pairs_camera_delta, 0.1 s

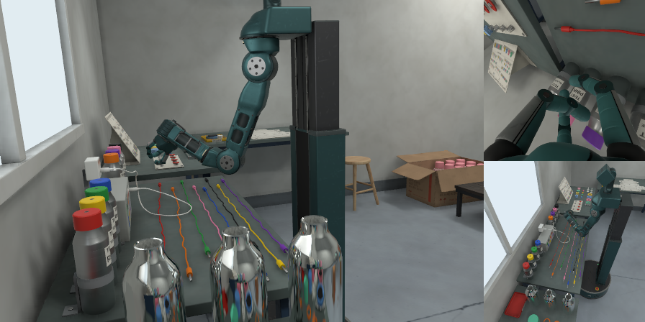R -363 -15 1649, -53 56 64, -49 42 -77, 27, tips 0 30 106, 16 9 153, -15 9 153. Base. Camera 447, -5 -98 -20

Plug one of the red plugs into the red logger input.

position x=-4 y=+19 z=+28 rotation rx=+2.5 ry=-4.2 rz=-19.6 grip=-1 thumb thumb_x=+0 thumb_y=+0 thumb_z=+0 index index_x=+0 index_y=+0 index_z=+0 middle middle_x=-1 middle_y=+0 middle_z=+0 | base forward=+0 left=+0 turn_left=+0.0
